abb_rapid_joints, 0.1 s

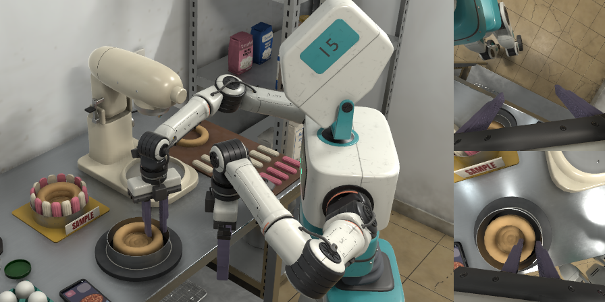R joints 104 -2 -105 61 -70 84 -60, 517 36 64, 0 0 -100, -86 -51 0, 31. L joints 139 64 -107 121 -58 102 -122, 325 275 202, 0 0 -100, 0 100 0, 128. Torso joints 349. Camera 288 1427 1204, 3 -84 -54, -100 -6 3
T_ROB_R: MoveAbsJ [104.4,-1.5,-104.6,61.5,-70.3,84.3,-60.4], vmax, fine, tool0;
T_ROB_R: g_MoveTo 31.0;
T_ROB_L: MoveAbsJ [138.9,64.0,-107.0,121.5,-58.0,102.4,-122.2], vmax, fine, tool0;
T_ROB_L: g_MoveTo 128.0;
Set_torso [349.4];

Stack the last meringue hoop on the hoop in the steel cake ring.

T_ROB_R: MoveAbsJ [106.9,1.7,-103.7,66.5,-69.3,85.3,-57.2], vmax, fine, tool0;
T_ROB_L: MoveAbsJ [138.9,63.9,-107.0,121.4,-58.0,102.4,-122.1], vmax, fine, tool0;
